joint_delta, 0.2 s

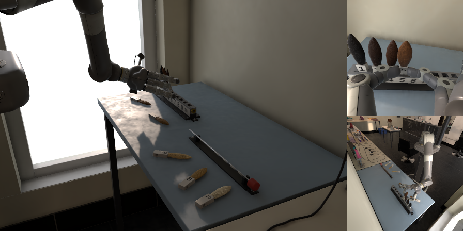R joints -36 73 13 84 81 -80 76, 716 362 81, 93 -18 -33, -14 -98 15, 12, tips 0 -22 158, 30 125 157, 0 14 160, -30 123 158. Torso joints 891. Camera 130 -786 500, 43 81 -40, 88 -48 -2

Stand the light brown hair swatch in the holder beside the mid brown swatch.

R539466528522483584458488t500509496i500501500m500486492r500502498
